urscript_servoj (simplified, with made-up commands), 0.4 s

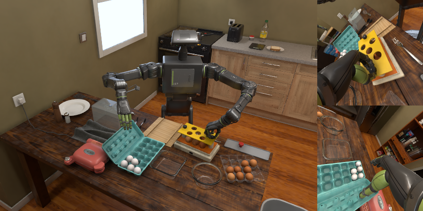R joints 76 69 -59 98 -99 72 -169, 524 -351 1055, 0 1 -100, 96 30 0, 96, tips 15 -12 123, 21 106 124, 4 106 125, -13 107 122, -28 104 102. L joints 86 41 -95 78 125 -76 -87, 486 169 922, 3 0 -100, 44 90 2, 16, tips 19 -30 124, 25 -63 126, 5 -59 124, -10 -43 56, -22 -42 51. Torso joints 422. Base. Camera 1746 -165 1910, -86 0 -52, -1 100 1
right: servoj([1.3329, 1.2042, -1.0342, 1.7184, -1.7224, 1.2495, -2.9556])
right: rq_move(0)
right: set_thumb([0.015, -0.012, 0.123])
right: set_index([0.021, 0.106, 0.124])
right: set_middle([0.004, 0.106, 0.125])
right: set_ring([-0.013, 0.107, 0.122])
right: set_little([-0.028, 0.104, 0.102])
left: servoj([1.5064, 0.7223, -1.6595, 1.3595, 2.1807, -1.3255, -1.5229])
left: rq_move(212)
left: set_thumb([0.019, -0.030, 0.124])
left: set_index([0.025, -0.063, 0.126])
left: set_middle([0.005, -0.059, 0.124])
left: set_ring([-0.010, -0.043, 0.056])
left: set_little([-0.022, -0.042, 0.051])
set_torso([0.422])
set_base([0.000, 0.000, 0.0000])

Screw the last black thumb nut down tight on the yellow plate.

right: servoj([1.3319, 1.2064, -1.0340, 1.7206, -1.7216, 1.2483, -2.9550])
left: servoj([1.5174, 0.7005, -1.6808, 1.3372, 2.2014, -1.3652, -1.5695])
left: rq_move(251)
left: set_thumb([0.017, -0.061, 0.110])
left: set_index([0.021, -0.043, 0.118])
left: set_middle([0.006, -0.047, 0.118])
set_base([0.000, 0.000, -0.0002])
